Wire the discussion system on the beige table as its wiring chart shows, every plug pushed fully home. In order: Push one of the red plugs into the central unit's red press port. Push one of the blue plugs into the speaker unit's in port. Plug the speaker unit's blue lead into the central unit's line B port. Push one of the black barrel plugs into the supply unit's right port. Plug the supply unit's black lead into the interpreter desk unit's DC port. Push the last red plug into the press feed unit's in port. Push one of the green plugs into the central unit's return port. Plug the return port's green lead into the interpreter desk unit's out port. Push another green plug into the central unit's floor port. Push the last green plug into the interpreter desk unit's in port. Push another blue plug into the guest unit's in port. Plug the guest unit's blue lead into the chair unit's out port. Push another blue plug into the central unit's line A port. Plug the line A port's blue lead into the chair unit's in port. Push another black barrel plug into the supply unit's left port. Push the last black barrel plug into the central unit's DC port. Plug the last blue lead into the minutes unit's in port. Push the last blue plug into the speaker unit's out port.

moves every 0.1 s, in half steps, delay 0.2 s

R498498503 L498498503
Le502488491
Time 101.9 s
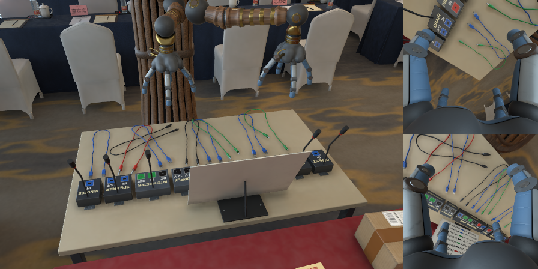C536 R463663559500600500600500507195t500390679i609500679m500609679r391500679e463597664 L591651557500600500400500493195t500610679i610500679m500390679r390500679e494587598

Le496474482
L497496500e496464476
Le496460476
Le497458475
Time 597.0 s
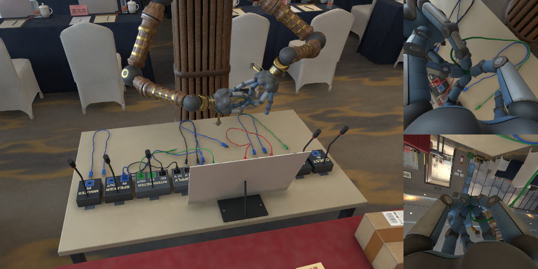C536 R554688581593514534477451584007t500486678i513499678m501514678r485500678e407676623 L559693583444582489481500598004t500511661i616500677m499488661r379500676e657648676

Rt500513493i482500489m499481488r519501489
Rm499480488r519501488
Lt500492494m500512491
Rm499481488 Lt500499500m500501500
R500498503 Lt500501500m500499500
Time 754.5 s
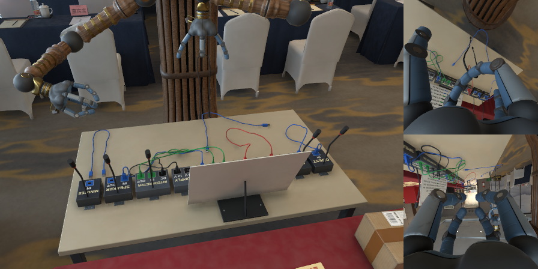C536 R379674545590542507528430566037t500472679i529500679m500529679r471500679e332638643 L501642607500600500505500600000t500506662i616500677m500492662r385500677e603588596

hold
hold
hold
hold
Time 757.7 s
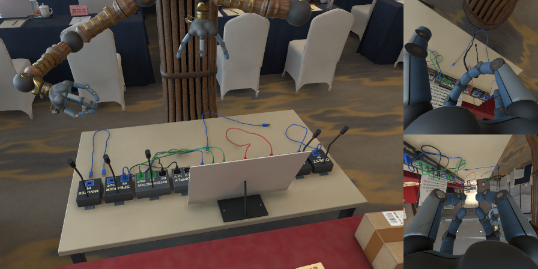C536 R379674545590542507528430566037t500472679i529500679m500529679r471500679e332638643 L501642607500600500505500600000t500506662i616500677m500492662r385500677e603588596

hold
hold
hold
hold
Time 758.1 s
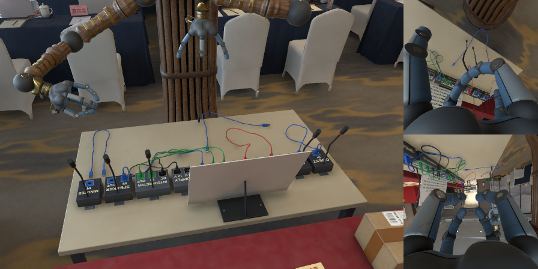C536 R379674545590542507528430566037t500472679i529500679m500529679r471500679e332638643 L501642607500600500505500600000t500506662i616500677m500492662r385500677e603588596

hold
hold
hold
hold
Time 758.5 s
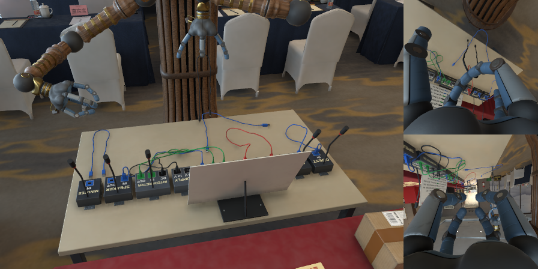C536 R379674545590542507528430566037t500472679i529500679m500529679r471500679e332638643 L501642607500600500505500600000t500506662i616500677m500492662r385500677e603588596

hold
hold
hold
hold
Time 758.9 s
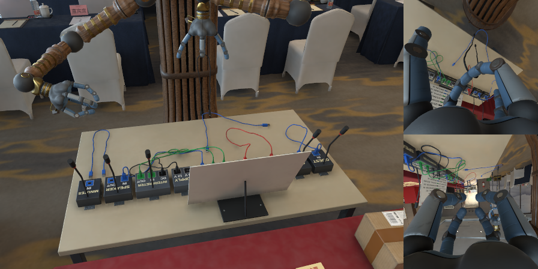C536 R379674545590542507528430566037t500472679i529500679m500529679r471500679e332638643 L501642607500600500505500600000t500506662i616500677m500492662r385500677e603588596

hold
hold
hold
hold
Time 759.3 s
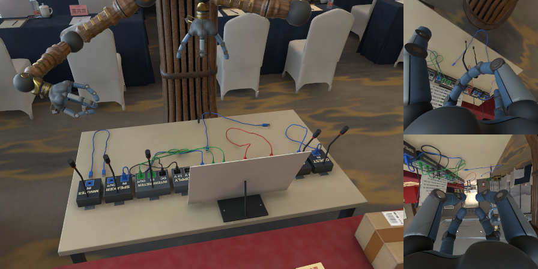C536 R379674545590542507528430566037t500472679i529500679m500529679r471500679e332638643 L501642607500600500505500600000t500506662i616500677m500492662r385500677e603588596

hold
hold
hold
hold
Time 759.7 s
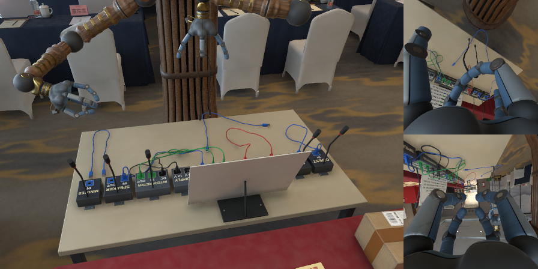C536 R379674545590542507528430566037t500472679i529500679m500529679r471500679e332638643 L501642607500600500505500600000t500506662i616500677m500492662r385500677e603588596

hold
hold
hold
hold
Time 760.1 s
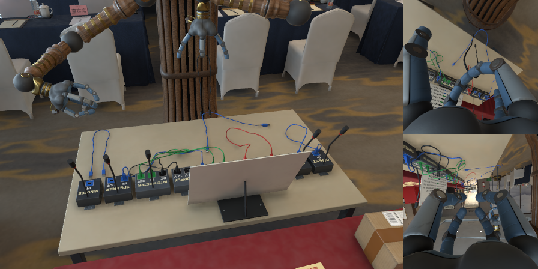C536 R379674545590542507528430566037t500472679i529500679m500529679r471500679e332638643 L501642607500600500505500600000t500506662i616500677m500492662r385500677e603588596

hold
hold
hold
hold
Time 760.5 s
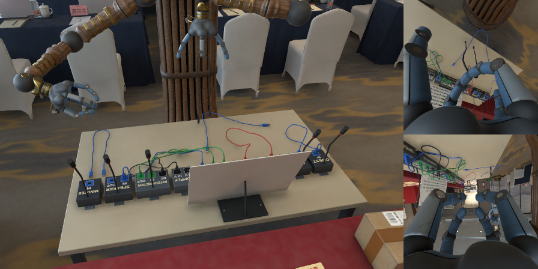C536 R379674545590542507528430566037t500472679i529500679m500529679r471500679e332638643 L501642607500600500505500600000t500506662i616500677m500492662r385500677e603588596

hold
hold
hold
hold
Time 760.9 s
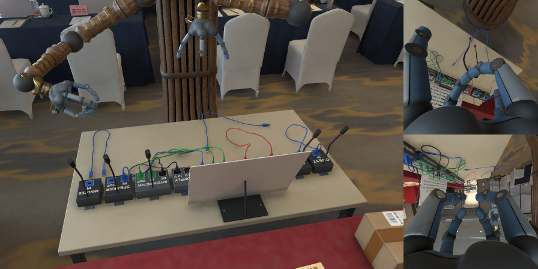C536 R379674545590542507528430566037t500472679i529500679m500529679r471500679e332638643 L501642607500600500505500600000t500506662i616500677m500492662r385500677e603588596

hold
hold
hold
hold
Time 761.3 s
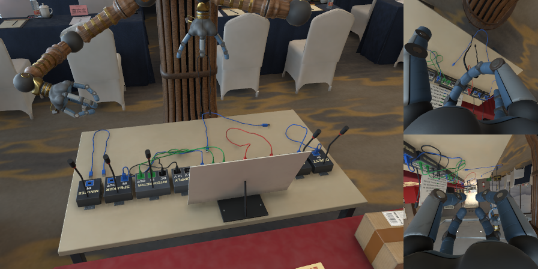C536 R379674545590542507528430566037t500472679i529500679m500529679r471500679e332638643 L501642607500600500505500600000t500506662i616500677m500492662r385500677e603588596

hold
hold
hold
hold
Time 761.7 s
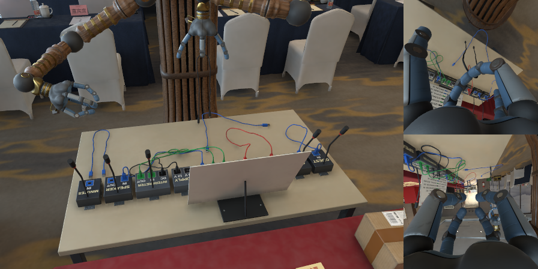C536 R379674545590542507528430566037t500472679i529500679m500529679r471500679e332638643 L501642607500600500505500600000t500506662i616500677m500492662r385500677e603588596

hold
hold
hold
hold
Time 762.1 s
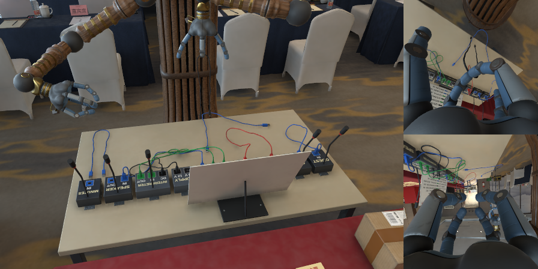C536 R379674545590542507528430566037t500472679i529500679m500529679r471500679e332638643 L501642607500600500505500600000t500506662i616500677m500492662r385500677e603588596

hold
hold
hold
hold
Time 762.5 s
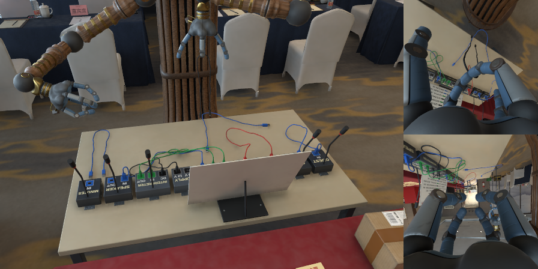C536 R379674545590542507528430566037t500472679i529500679m500529679r471500679e332638643 L501642607500600500505500600000t500506662i616500677m500492662r385500677e603588596

hold
hold
hold
hold
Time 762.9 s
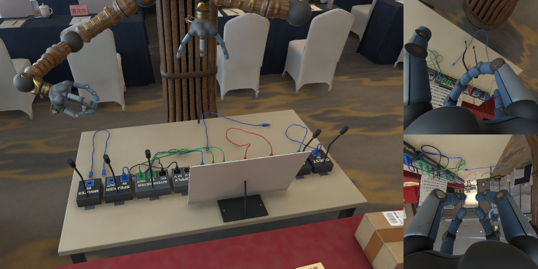C536 R379674545590542507528430566037t500472679i529500679m500529679r471500679e332638643 L501642607500600500505500600000t500506662i616500677m500492662r385500677e603588596

hold
hold
hold
hold
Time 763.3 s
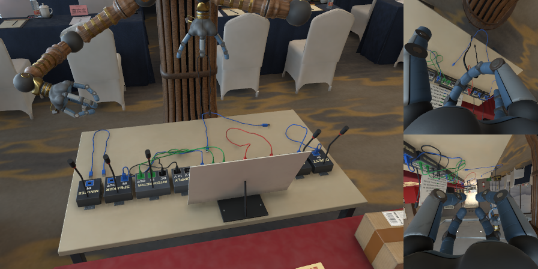C536 R379674545590542507528430566037t500472679i529500679m500529679r471500679e332638643 L501642607500600500505500600000t500506662i616500677m500492662r385500677e603588596

hold
hold
hold
hold
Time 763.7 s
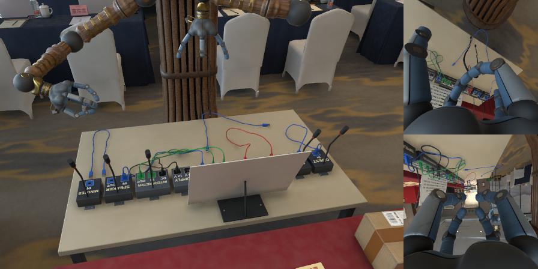C536 R379674545590542507528430566037t500472679i529500679m500529679r471500679e332638643 L501642607500600500505500600000t500506662i616500677m500492662r385500677e603588596

hold
hold
hold
hold
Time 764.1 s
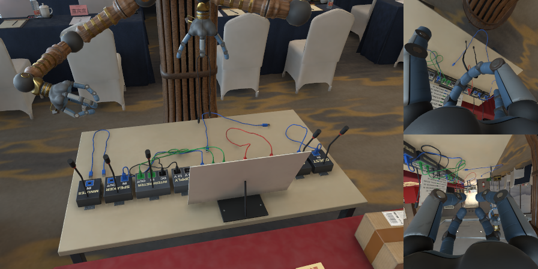C536 R379674545590542507528430566037t500472679i529500679m500529679r471500679e332638643 L501642607500600500505500600000t500506662i616500677m500492662r385500677e603588596

hold
hold
hold
hold
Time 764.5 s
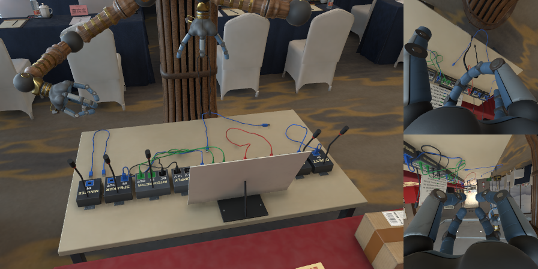C536 R379674545590542507528430566037t500472679i529500679m500529679r471500679e332638643 L501642607500600500505500600000t500506662i616500677m500492662r385500677e603588596

hold
hold
hold
hold
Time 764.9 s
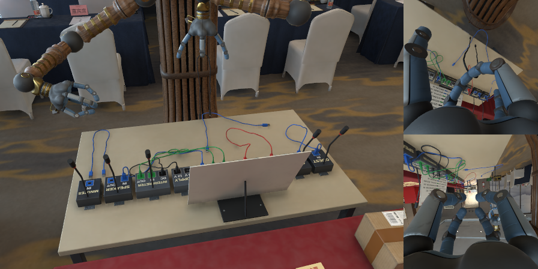C536 R379674545590542507528430566037t500472679i529500679m500529679r471500679e332638643 L501642607500600500505500600000t500506662i616500677m500492662r385500677e603588596

hold
hold
R467492490 L488498486500486500500
R435484476e497466452 L472498468500470500500
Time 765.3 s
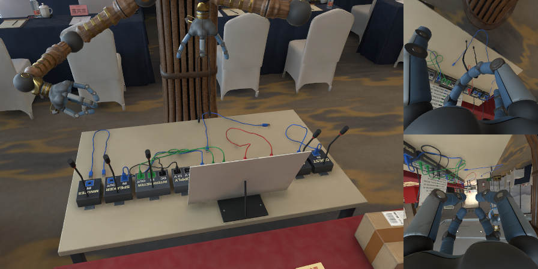C536 R379674545590542507528430566037t500472679i529500679m500529679r471500679e332638643 L501642607500600500505500600000t500506662i616500677m500492662r385500677e603588596

R422482469e497456442 L465498460500464500500
R422484469e502458436 L467496461500464500500
R425482472e508458432 L469496462499466502500
R433480475e512458430 L470496464497466500500
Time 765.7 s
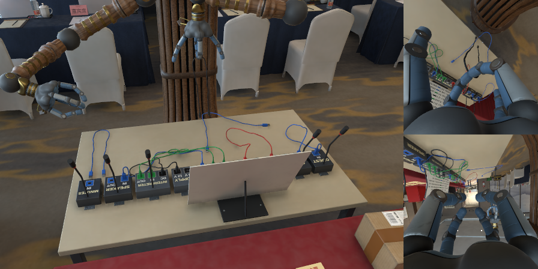C536 R365672539591542507527430565037t500472679i529500679m500529679r471500679e331632636 L494642599500600501483499598000t500506662i616500677m500492662r385500677e598586593

R460486486 L472498465497466500500
L472500465499466502500
L476502466499464502500e477494490
L478504467499464502500
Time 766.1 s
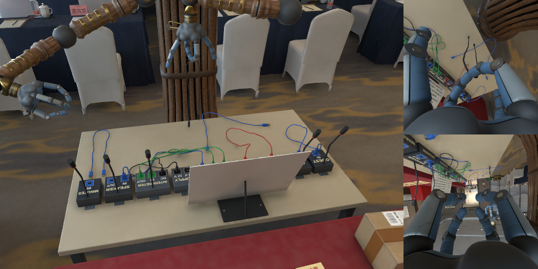C536 R353669535590542507527430566037t500472679i529500679m500529679r471500679e333625624 L486642589500600500454500589000t500506662i616500677m500492662r385500677e589585589

L478504467499466502500
L478506467499466502500
L478506467497466500500
L479508468497466500500
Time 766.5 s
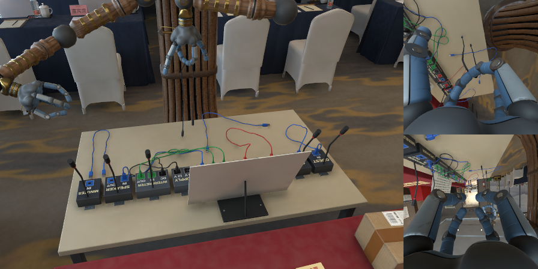C536 R353669535590542507528430566037t500472679i529500679m500529679r471500679e333624624 L481643581500600501431499573000t500506662i616500677m500492662r385500677e584584587

L481512475499470502500
L484518482499474502500e478504493
L487522487499480502500
L487526494499486502500
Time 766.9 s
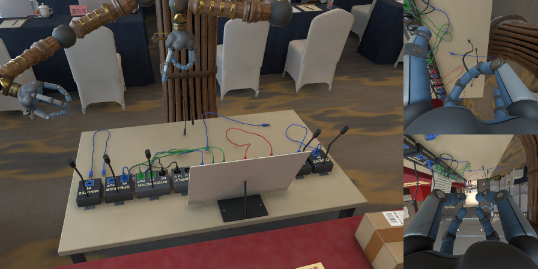C536 R353669535590542507528430566037t500472679i529500679m500529679r471500679e333624624 L476646575500600500417500556000t500506662i616500677m500492662r385500677e581585586

L480528500500488500500
L472528500500490500500
L460526502497492500500
L451524504
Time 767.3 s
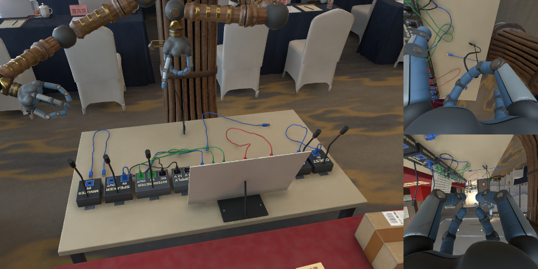C536 R353669535590542507528430566037t500472679i529500679m500529679r471500679e333625625 L472652573500600501411500546000t500506662i616500677m500492662r385500677e577588584

L444522507499496502500e440512489
L441522504e442508490
L441524504499498502500e433510491
L442524505500496500500e437516493
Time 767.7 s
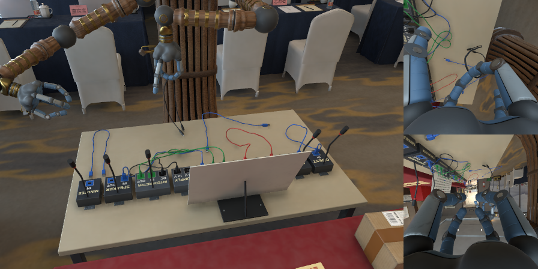C536 R353669535590542507528430566037t500472679i529500679m500529679r471500679e333624625 L459658573500600500409500542000t500506662i616500677m500493662r385500677e563591582

L441526507e440516496
L438532507499496502500
L438536507
L440540509499498502500
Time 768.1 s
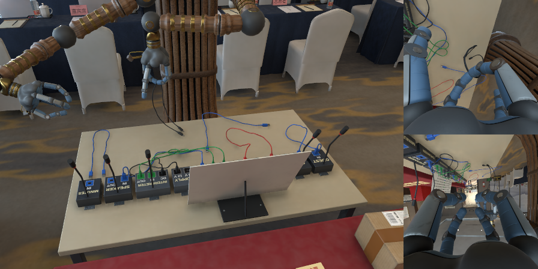C536 R353669535590542507528430566037t500472679i529500679m500529679r471500679e333625625 L445665574501600501408500540000t500506662i616500677m500492662r385500677e549594581

L440544509499496502500e435522505
L438546507e435522508
L438544507499498502500e433524511
L440546509499496502500e436526513
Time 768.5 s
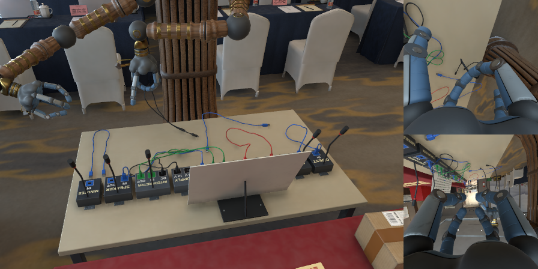C536 R353669535590542507528430566037t500472679i529500679m500529679r471500679e333625625 L431675575501600501407500538000t500506662i616500677m500492662r385500677e535600582

L441550510e436530516
L444554509e435528518
L447556506
L449560506
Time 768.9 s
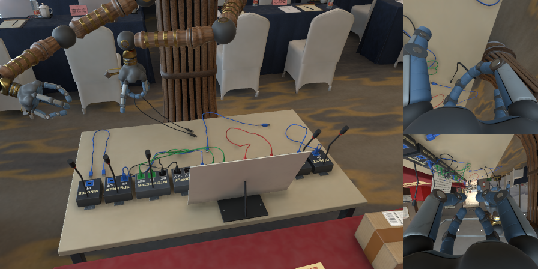C536 R353669535590542507528430566037t500472679i529500679m500529679r471500679e333625625 L417687577501600501407500536000t500506662i616500677m500492662r385500677e520605585

L451564507498498503500
L451564507
L454564507e435526530
L457562507
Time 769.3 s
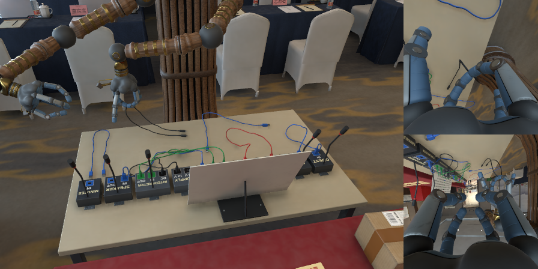C536 R353669535590542507528430566037t500472679i529500679m500529679r471500679e333625625 L405701578500600501406500535000t500506662i616500677m500492662r385500677e508613591

L459560506
L465558506
R503496502 L472554503
L478550503
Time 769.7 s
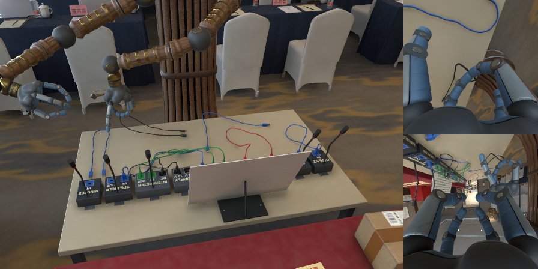C536 R353669535590542507528430566037t500472679i529500679m500529679r471500679e333624625 L396715579501600501406500535000t500506662i616500677m500492662r385500677e495619598

L479550504
L478550503e451518540
L479550504
L480544502i500500499m500518485r499500500
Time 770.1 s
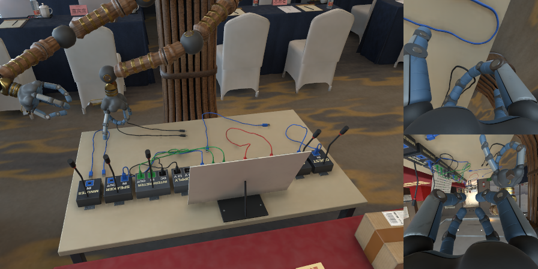C536 R353669535590542507528430566037t500472679i529500679m500529679r471500679e333624625 L390727579500600501406500535000t500506662i616500677m500492662r385500677e486624606

L489526504t500494493i508500496m500512489r492500496
Lt500503498i517500491m500501497r483500491
Lt500509501i523500487m500492501r478500486
Lt500509502i518500488m500490502r480500486
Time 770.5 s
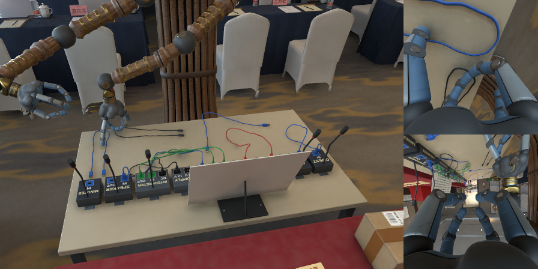C536 R353669535590542507528430566037t500472679i529500679m500529679r471500679e333624625 L387734579500600500406500535000t500508661i624500673m500493661r377500673e481627611

Lt500507502i513500490m500491502r485500489
Lt500502500i509500493m500496501
Lm500500501
L503492502500502500500t500502500m500498500
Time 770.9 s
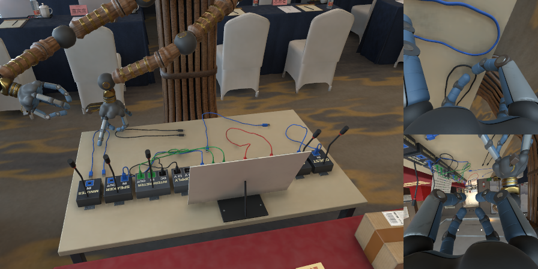C536 R353669535590542507528430566037t500472679i529500679m500529679r471500679e333624625 L387733579500600500406500535015t500517663i644500660m500483663r355500658e481627611

L516460502500514500500t500505500m500495500
L529426502500524500500
L541424499500530500500e552464450
L550440501500534500500e552468454
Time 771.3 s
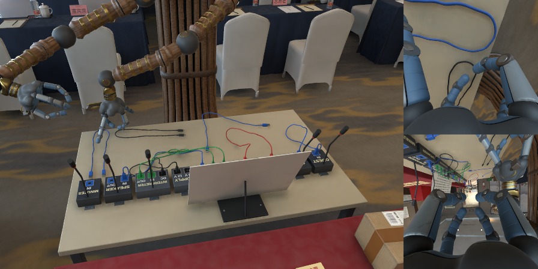C536 R353669535590542507527430566037t500472679i529500679m500529679r471500679e333624625 L389728579500600500409500542021t500520663i645500659m500480663r354500658e484626608

L558458500501536498500
L564470500501536498500
L565476498501536498500
L567478496501538498500e554486474
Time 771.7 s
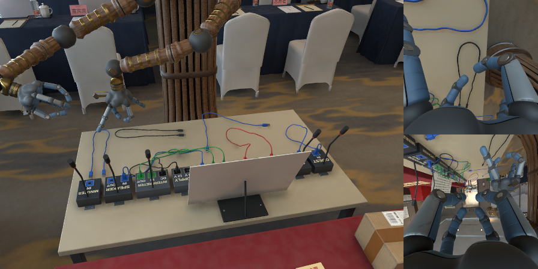C536 R353669535590542507528430566037t500472679i529500679m500529679r471500679e333625625 L402716579499600499425500566024t500522663i645500659m500478663r354500658e503619594

L568478498501536498500e555482475
L568476498501536498500
L568478498502536497500
L567476496502536497500
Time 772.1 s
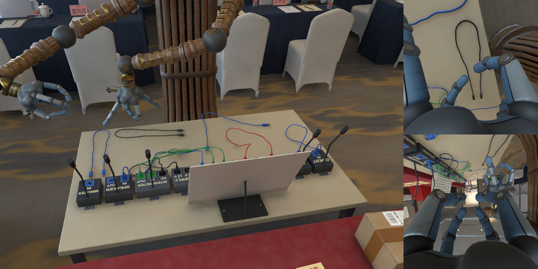C536 R353669535590542507528430566037t500472679i529500679m500529679r471500679e333624625 L417711578499600499447500585024t500522663i645500659m500478663r354500658e519615588

L565478498501536498500e555480485
L567478499501536498500e557478486
L568478498501536498500e557480489
L567478496501536498500e557482492
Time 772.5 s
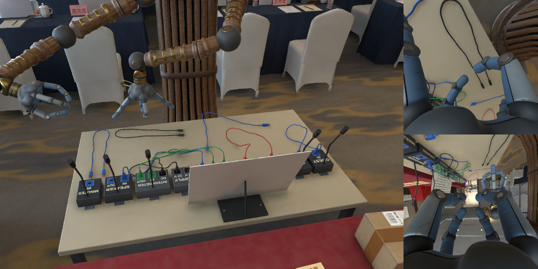C536 R353669535590542507528430566037t500472679i529500679m500529679r471500679e333624625 L431706577499600499473501596024t500522663i645500659m500478663r354500658e533611584

L567480496501536498500e556480493
L567484496501536498500
L565490495501536498500
L561498497501534498500
